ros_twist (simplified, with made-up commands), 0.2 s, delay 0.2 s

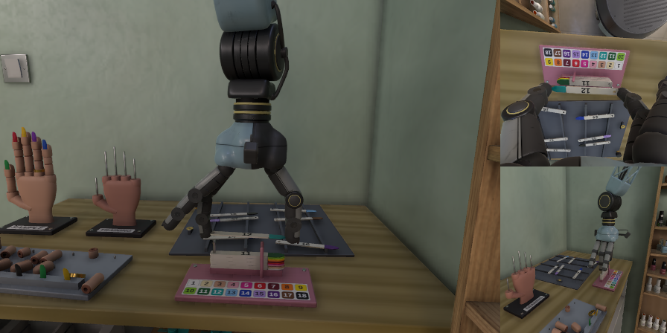R 335 -482 92, -1 2 -100, 25 97 2, 122, tips 0 -72 179, 30 125 156, 0 73 179, -30 126 155. Base. Camera -134 -397 284, 97 -18 -18, -18 -98 0

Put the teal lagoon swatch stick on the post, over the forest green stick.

twist: {linear: {x: 0.000, y: 0.000, z: -0.023}, angular: {x: 0.00, y: 0.00, z: 0.00}}
gripper: {position: 0.107}
thumb: {thumb_x: 0.000, thumb_y: 0.000, thumb_z: 0.000}
index: {index_x: 0.000, index_y: 0.000, index_z: 0.000}
middle: {middle_x: 0.000, middle_y: 0.000, middle_z: 0.000}
ring: {ring_x: 0.000, ring_y: 0.000, ring_z: 0.000}
cmd_vel: {linear: {x: 0.000, y: 0.000}, angular: {z: 0.00}}
